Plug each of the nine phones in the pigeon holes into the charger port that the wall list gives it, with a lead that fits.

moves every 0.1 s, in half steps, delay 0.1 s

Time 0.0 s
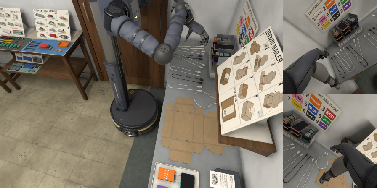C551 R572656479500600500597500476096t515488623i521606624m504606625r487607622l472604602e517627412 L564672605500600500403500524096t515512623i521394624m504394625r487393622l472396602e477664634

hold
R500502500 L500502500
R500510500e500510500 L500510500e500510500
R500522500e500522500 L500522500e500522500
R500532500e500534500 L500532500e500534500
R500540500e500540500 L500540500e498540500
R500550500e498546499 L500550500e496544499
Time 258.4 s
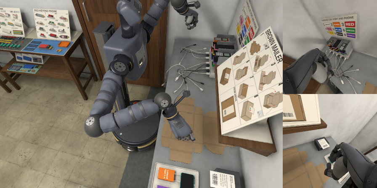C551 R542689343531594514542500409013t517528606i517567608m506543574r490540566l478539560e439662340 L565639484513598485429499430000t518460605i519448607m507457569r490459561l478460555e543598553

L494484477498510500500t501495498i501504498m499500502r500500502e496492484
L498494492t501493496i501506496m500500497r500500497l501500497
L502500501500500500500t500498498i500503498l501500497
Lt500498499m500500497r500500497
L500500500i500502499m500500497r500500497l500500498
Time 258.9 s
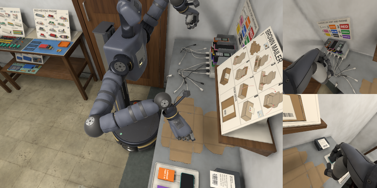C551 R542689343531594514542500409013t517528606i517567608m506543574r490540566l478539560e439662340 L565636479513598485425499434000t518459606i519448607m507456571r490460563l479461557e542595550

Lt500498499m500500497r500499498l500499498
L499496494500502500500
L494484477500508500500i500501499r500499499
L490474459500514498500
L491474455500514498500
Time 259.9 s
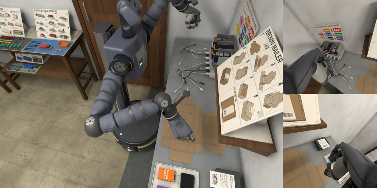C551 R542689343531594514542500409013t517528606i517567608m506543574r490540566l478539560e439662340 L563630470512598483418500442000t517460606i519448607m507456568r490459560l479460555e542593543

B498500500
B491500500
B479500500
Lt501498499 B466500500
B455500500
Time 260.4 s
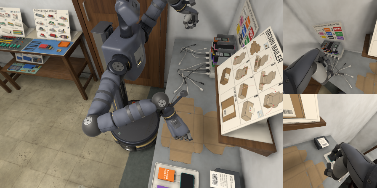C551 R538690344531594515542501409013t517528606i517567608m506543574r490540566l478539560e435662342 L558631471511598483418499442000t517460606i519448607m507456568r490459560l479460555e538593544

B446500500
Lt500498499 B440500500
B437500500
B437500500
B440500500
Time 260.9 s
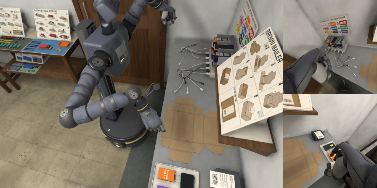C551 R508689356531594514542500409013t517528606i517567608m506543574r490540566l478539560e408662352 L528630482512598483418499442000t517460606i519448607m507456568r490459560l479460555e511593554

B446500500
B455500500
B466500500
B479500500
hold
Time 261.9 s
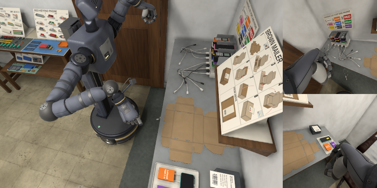C551 R484689364531594514542500409013t517528606i517567608m506543574r490540566l478539560e381662362 L505631491512598483418499442000t517460606i519448607m507456568r490459560l479460555e484593565

R502520500e500522500 L500520500e500522500
R504528499e500528500 L504526499e500526500
R502534501e500534500 L502532500e500532500
R499538502e500536500 L499538502e500538500
R498542500e498540500 L499544502e500542502
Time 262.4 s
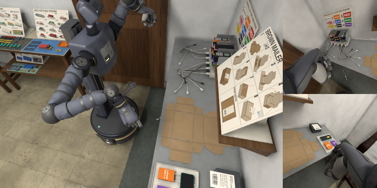C551 R484697365531594514542500409013t517528606i517567608m506543574r490540566l478539560e381668362 L504638491512598483418499442000t517460606i519448607m507456568r490459560l479460555e484599564

R500548500e496542501 L500550500e502544501
R500548500e498542500 L502550500e502544500
R500546500e498542500 L502544500e500542500
R500540500e500542500 L500540500i500502499e500540500
R498538500e500540500 L498538500e500540500
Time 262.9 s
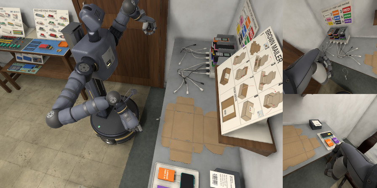C551 R484709364531594514542500409013t517528606i517567608m506543574r490540566l478539560e380679362 L504651491512598483418499442000t517460606i519448607m507456568r490459560l479460555e484611565

R498540500e500540500 L498540500e500542500
R500544500e500542500 L500544500e500544500
R500544500e500544500 L500544500e500544500
R500542500e500544500 L500540502e500542500
R500542500e500542500 L500540502e500542500
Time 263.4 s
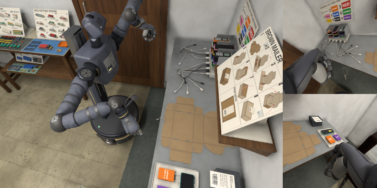C551 R484721364531594514542500409013t517528606i517567608m506543574r490540566l478539560e380691362 L504662491512598483418500442000t517460606i519448607m507456568r490459560l479460555e484622565

R500540500e500542500 L500540500e500542500
R500542500e500542500 L500544500e500542500
R500542500e500542500 L500542500e500542500
R500540502e500542500 L500540500e500542500
R500542502e500542500 L500542500e500542500
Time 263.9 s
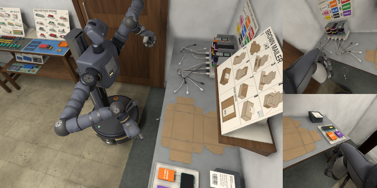C551 R484732364531594514542500409013t517528606i517567608m506543574r490540566l478539560e380702362 L504673491512598483418500442000t517460606i519448607m507456568r490459560l479460555e484634565

R500542500e500542500 L500542500e500542500
R500540500e500542500 L500542500e500542500
R500538500e500542500 L500540500e500542500
R500542500e500542500 L499542502e500542500
R500542500e500542500 L499542502e500542500
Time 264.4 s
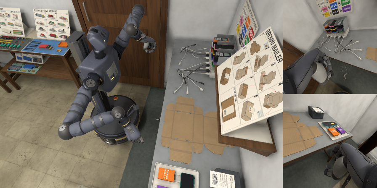C551 R484743365531594514542500409013t517528606i517567608m506543574r490540566l478539560e381713362 L504685491512598483418500442000t517460606i519448607m507456568r490459560l479460555e484645565

R500540500e500542500 L500540500e500542500
R500542500e500542500 L500542500e500542500
R500542500e500542500 L500542500e500542500
R500542500e500542500 L500542500e500542500
R500542500e498542500 L500542500e500542500
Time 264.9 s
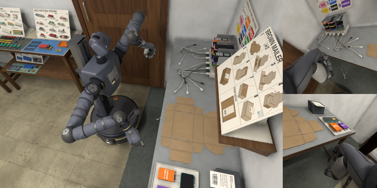C551 R484755364531594514542500409013t517528606i517567608m506543574r490540566l478539560e381725362 L504696491512598483418499442000t517460606i519448607m507456568r490459560l479460555e484656565

R500540500e500542500 L500540500e498542500
R500544500e500544500 L500544500e500542500
R500542500e500542500 L500540500e500542500
R500542502e500542500 L500542500e500542500
R500542500e498542500 L500542500e500542500
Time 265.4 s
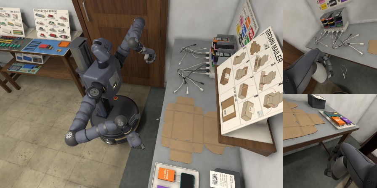C551 R484766364531594514542500409013t517528606i517567608m506543574r490540566l478539560e381736362 L504707491512598483418499442000t517460606i519448607m507456568r490459560l479460555e484668565

R498542500e500542500 L500542502e500542500
R498542500e500542500 L500542500e500542500
R500542502e500542500 L500542500e500542500
R500540500e500542500 L500542500e500542500
R500540500e500542500 L500540500e500542500
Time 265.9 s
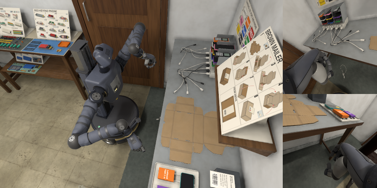C551 R484778365531594514542500409013t517528606i517567608m506543574r490540566l478539560e380748362 L504719491512598483418500442000t517460606i519448607m507456568r490459560l479460555e484679565

R500540500e500542500 L500538500e500542500
R500536500e502542500 L500536500e498540500
R500530500e502542500 L499530502e496538501
R500524500e502532500 L499524502e496530501
R500516500e502520500 L500518500e500520500
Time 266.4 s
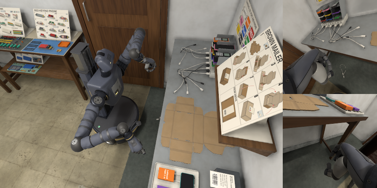C551 R484787364531594514542500409013t517528606i517567608m506543574r490540566l478539560e381759362 L504728491512598483418500442000t517460606i519448607m507456568r490459560l479460555e484690565

R500510500e500510500 L500512500e502510500
hold
L500502500
hold
hold
hold
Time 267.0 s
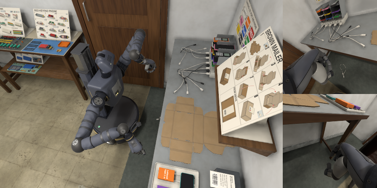C551 R484789364531594514542500409013t517528606i517567608m506543574r490540566l478539560e381762362 L504730491512598483418499442000t517460606i519448607m507456568r490459560l479460555e484693565

R500506500e500506500 L500506500e498508500
R500516500e500518500 L500516500e498518500
R500528500e500530500 L500528500e500528500
R500538502e500536500 L500536500e500536500
R500546502e500542500 L500546500e502542501
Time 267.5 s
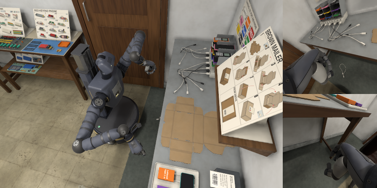C551 R484794364531594514542500409013t517528606i517567608m506543574r490540566l478539560e381765362 L504735491512598483418500442000t517460606i519448607m507456568r490459560l479460555e484696564

R500552500e498542500 L500554500e504544501
R500548500e498540500 L500550500e502542501
R500540500e498540500 L500542502e500542500
R500540500e500542500 L500538502e500542500
R500542500e500542500 L500540500e500542500
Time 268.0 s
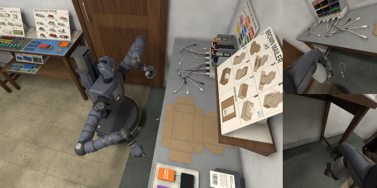C551 R484806365531594514542500409013t517528606i517567608m506543574r490540566l478539560e380776362 L504748491512598483418500442000t517460606i519448607m507456568r490459560l479460555e484708565

R500544500e500542500 L500542500e500542500
R500540500e500542500 L498540500t500499499e500542500
R500540500e500542500 L500542500e500542500
R500542500e500542500 L500544500i500501499e500542500
R500544500e498542500 L500544500e500542500
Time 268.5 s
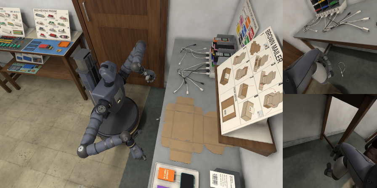C551 R484818365531594514542500409013t517528606i517567608m506543574r490540566l478539560e381788362 L504759491512598483418499442000t517460606i519448607m507456568r490459560l479460555e484719565

R500540500e500542500 L500538500e500542500
R500542500e500542500 L500540500e500542500
R500542500e500542500 L500542500t500498499e500542500
R500542500e500542500 L500544500e500542500
R500540500e500542500 L500542500e500542500
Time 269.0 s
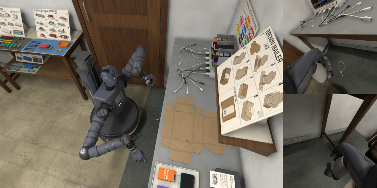C551 R484829364531594514542500409013t517528606i517567608m506543574r490540566l478539560e380799362 L504770491512598483418499442000t517460606i519448607m507456568r490459560l479460555e484731565

R500540500e500542500 L500540500e500542500
R500542500e500542500 L500540500e500542500
R500538500e500542500 L500538500e498540500
R500530500e502542500 L500530500e496538501
R500520500e502532500 L498520500e496528501
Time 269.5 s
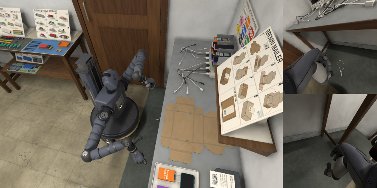C551 R484840364531594514542500409013t517528606i517567608m506543574r490540566l478539560e381810362 L504781491512598483418499442000t517460606i519448607m507456568r490459560l479460555e484742565

hold
hold
R500500502
hold
Li501502499
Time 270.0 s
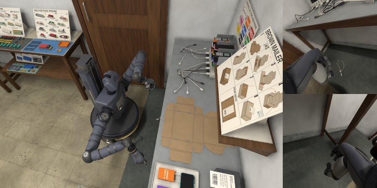C551 R484841365531594514542500409013t517528606i517567608m506543574r490540566l478539560e381814362 L504783491512598483418500442000t517460606i519448607m507456568r490459560l479460555e483745564

L500504502i500502500
L502530508500494500500t500501500i500498500m500500501r500500501l500500501
L501560514500486500500t500507501i498491501m500500502r500500502l500500502
L502586518500480500500t500512502i498486500m499499504r500500504l500500503
L501598522500478500500t500512501i498488501l500500503e518514498
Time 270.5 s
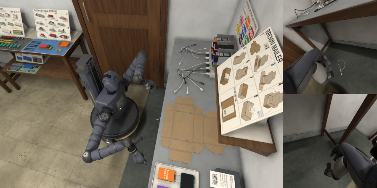C551 R484842365531594514542500409013t517528606i517567608m506543574r490540566l478539560e381814362 L504791493513598483422500437000t517464606i518443608m507456570r490459562l479460556e485747565

L502606524500476500500t500507500i499493500m500500502e519514492
L502606524500476500500m500500502r500500502e523516486
L502606524500476500500l500501501e530520479
L502606524500476500500m500500502r500501501e533522474
L502606524500474500500m500501501e533526467
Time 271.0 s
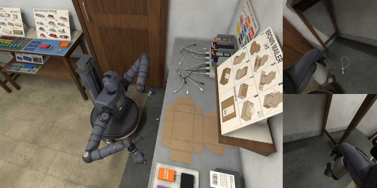C551 R484841365531594514542500409013t517528606i517567608m506543574r490540566l478539560e381814362 L505820500517598487438500421014t517473607i517433608m506456573r490459566l478460559e491751562

L504606524500472502500e534530463
L505600521500468500500
L507592521500464500500
L507578519500462498500
L508564517500462498500
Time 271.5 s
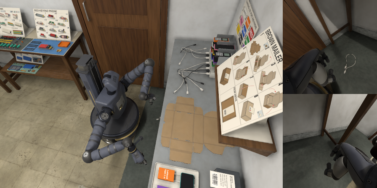C551 R484842365531594514542500409013t517528606i517567608m506543574r490540566l478539560e381814362 L507847506520598492464500407013t517473607i517433608m506457574r490460566l478461559e501759552

L511550512500464498500
L511544512500464498500
L511540512500462498500
L511540512500462498500e515524484
L511540510500462498500
